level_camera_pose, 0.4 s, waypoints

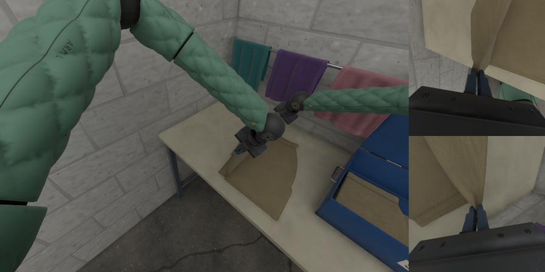R 399 612 769, -18 88 44, -62 -45 65, 5. L 138 536 476, -31 90 32, 62 45 -65, 5. Base. Head 0 43. Camera 740, 0 69 73, 100 0 0
R600653442482588544438455565005 L534634369469590532562545435005 B500500500 E500500

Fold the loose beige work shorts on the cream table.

R605655436477584549441448562004 L545638358464585538559552438007 E504499
